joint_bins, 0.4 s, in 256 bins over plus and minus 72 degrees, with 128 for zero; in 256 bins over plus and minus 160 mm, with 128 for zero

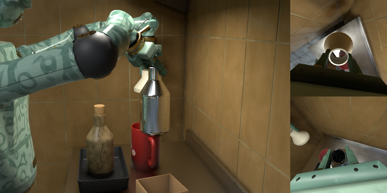R joints 113 27 -84 103 -132 81 30, 551 -11 399, 65 37 -67, 50 -87 0, 42. L joints 121 32 -110 51 152 -122 103, 593 331 346, 0 0 -100, 71 -71 0, 53. Torso joints 363. Base. Camera 303 -997 534, 20 96 -21, 98 -20 1

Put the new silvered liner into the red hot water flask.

129 99 126 106 123 130 136 78 128 128 128 128 128 128 128 100 128 128 128 128
